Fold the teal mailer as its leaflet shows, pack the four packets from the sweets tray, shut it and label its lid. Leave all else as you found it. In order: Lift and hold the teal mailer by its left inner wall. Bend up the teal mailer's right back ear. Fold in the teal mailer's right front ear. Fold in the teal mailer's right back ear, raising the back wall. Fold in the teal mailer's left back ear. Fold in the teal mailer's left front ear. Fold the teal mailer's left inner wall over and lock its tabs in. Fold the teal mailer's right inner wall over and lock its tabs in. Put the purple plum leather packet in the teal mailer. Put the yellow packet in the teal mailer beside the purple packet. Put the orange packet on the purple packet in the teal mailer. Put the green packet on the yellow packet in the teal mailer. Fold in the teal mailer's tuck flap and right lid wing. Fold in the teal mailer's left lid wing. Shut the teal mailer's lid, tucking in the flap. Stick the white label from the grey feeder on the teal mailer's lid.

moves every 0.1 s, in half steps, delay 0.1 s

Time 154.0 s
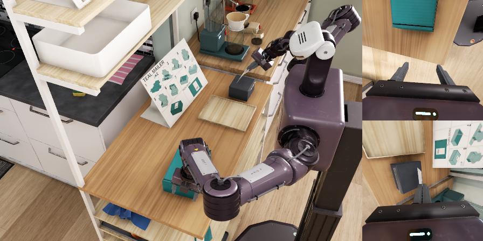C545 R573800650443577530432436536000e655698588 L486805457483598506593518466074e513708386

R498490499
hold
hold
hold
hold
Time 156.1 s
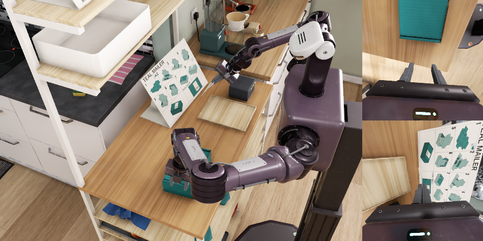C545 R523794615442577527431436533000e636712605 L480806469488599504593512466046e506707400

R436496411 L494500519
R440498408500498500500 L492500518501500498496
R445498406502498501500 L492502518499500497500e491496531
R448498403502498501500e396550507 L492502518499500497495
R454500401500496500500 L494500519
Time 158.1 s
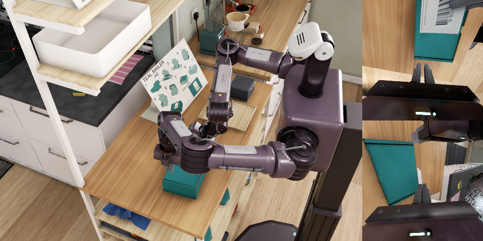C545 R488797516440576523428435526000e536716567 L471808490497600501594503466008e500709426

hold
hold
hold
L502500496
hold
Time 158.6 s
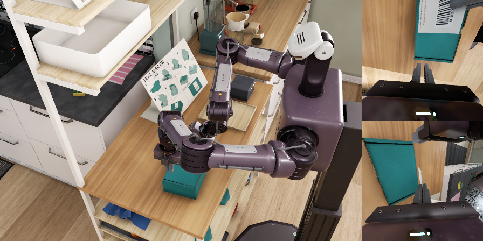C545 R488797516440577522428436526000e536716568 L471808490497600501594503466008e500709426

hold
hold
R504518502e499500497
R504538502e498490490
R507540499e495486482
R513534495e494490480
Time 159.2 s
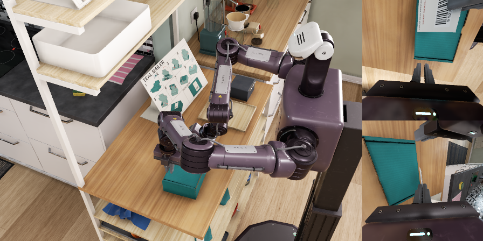C545 R488801517440577522428436526000e536716566 L471808490497600501594503466008e500709426

R523530493e494488478
R528526490e490492472
R530528491e493502477
R528532490e495514482 L505500504
R526534491 L513508534
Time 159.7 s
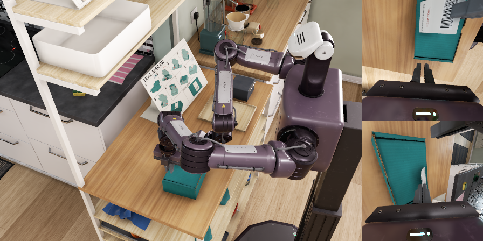C545 R494810514440576522428436526000e533714559 L471808490497600501594503466008e500709426

R522534494 L527516564
R518534499 L531520579
R514534497 L530520581
R510520498 L531522579
L530526572e514522574
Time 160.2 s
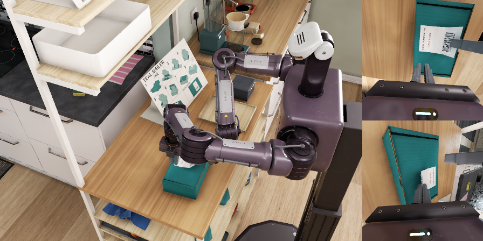C545 R498820513440576522428436526000e532721555 L476813506497600501594503466008e500714440

R504498500 L524540556
L516554538
L510544517
L503524503
L499512497
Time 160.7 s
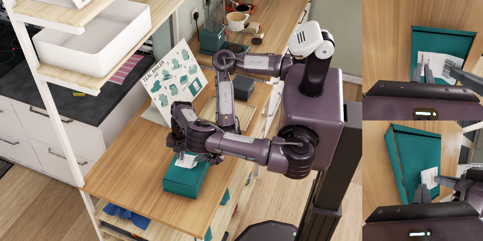C545 R499821513440577522428436526000e532721554 L482824519497600501594503466008e504722455

R501498498500500500513 L502510496
L503508497
hold
hold
hold
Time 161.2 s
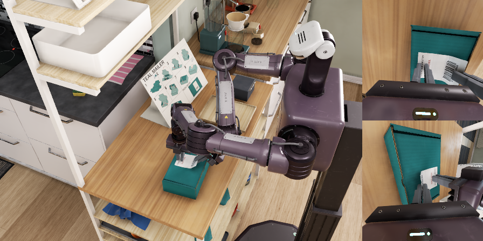C545 R499820513440577522428436526010e532721555 L481826519497600501594504466008e504723455

hold
R503500497
R519498491
R538498484e493496471
R547498483e492488457
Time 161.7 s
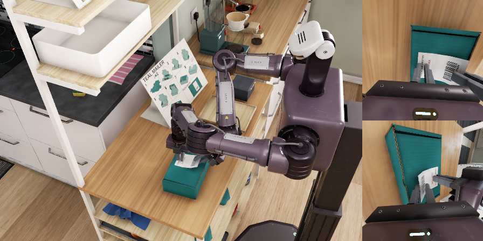C545 R500821512440577522428436526013e532722554 L481826519497600501594503466008e504723455

R543498486e491486455
R526498491e495490472
R510500498500500500500e498494490
hold
hold
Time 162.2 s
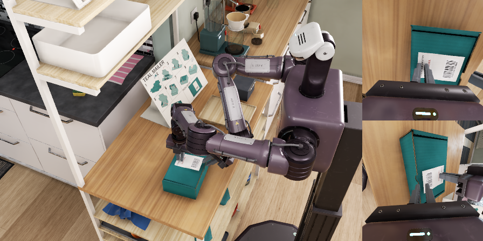C545 R509820509440577522428436526013e530719545 L481826519497600501594503466008e504723455

hold
hold
R516492539e504468517
R530486581499500497508e512444549 L503506497
R533486595497500488500e528438597 L503494497
R527486593493500477521e550438635 L509484495
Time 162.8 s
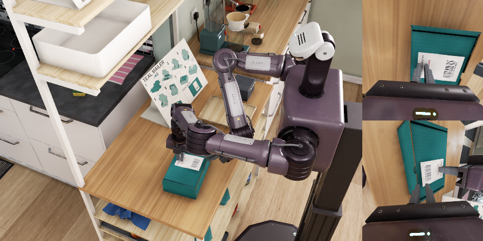C545 R512819518440577522428436526013e531713549 L481826519497600502594503466008e504723455

R519482587489500471500e575434644 L542484488
R513480580488500467519e596452646 L574494475
R511478575487500466500e609492641 L557504479
R508476578487500466513e616520629 L520510489500498500500
R505478583488500467500e607538601 L503514497
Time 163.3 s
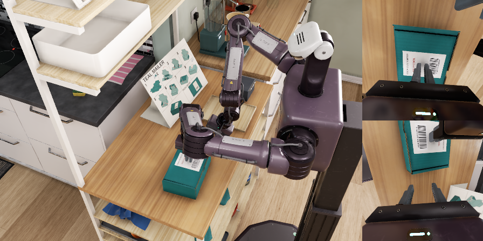C545 R516815541463592514414461532047e553701587 L492824516497600501594504466008e502722449

R504480580489500469500e582542566 L500516500
R505488548493500482500e547524533
R503496512
L501496498
L507484494
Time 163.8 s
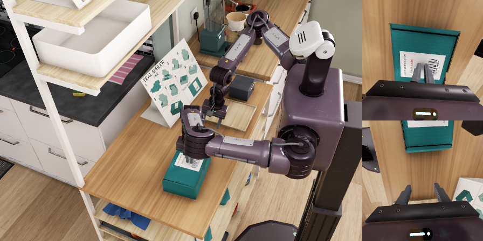C545 R517811557483598505407483534060e571707603 L492826516497600501594503467008e502723450

L537484485e494486489
L562494477
L547504481
R503498497 L519510491
L502514496
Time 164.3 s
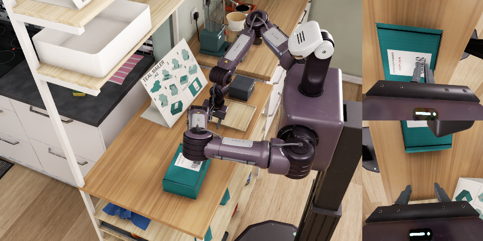C545 R517811557483598505408482534060e571707603 L501825513497600501594503467008e501721446

L498514499
L501510498
L501500498500500500514
L500464496
L494422489500500500526
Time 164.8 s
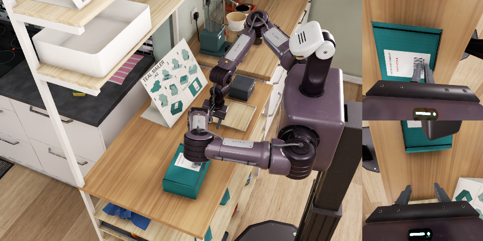C545 R517811557483598506408482534060e571707602 L501826513497600501594503467008e501722447

L477416462
L464436432502500501534e494454430
L452458416
L445470411500500500518
L445476411
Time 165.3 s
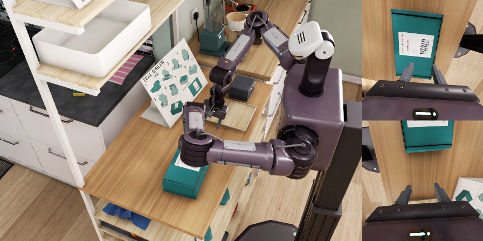C545 R517811557483598505408482534060e571707603 L493809501497600502594504467048e500711431

L450478419
L471486450
hold
L503498499
hold
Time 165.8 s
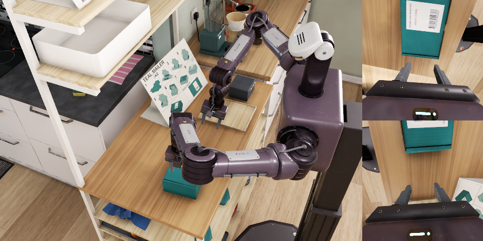C545 R517811557483598506408482534060e571707603 L483805484497600502594504467060e501708416

hold
hold
hold
R501498498
hold
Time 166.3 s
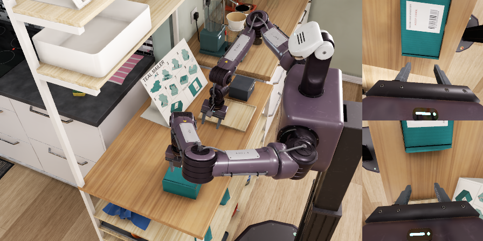C545 R517811557483598506408482534060e571707603 L483805485497600501594504467060e501708417

R501500498
hold
hold
hold
hold
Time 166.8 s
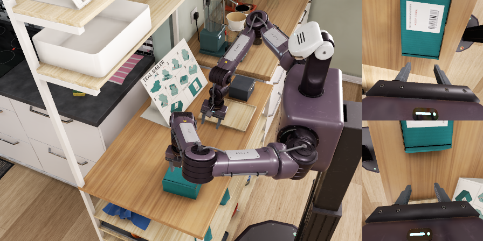C545 R517811557483598506408482534060e571707602 L483805485497600501594504467060e501708417

R503498499
hold
hold
hold
hold
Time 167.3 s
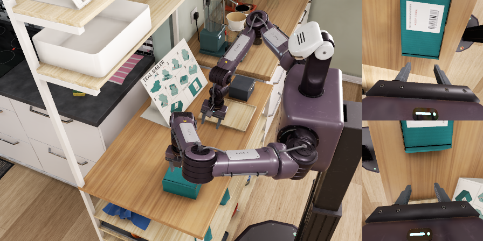C545 R517811557483598506408482534060e571707602 L483805485497600501594504467060e501708417

done
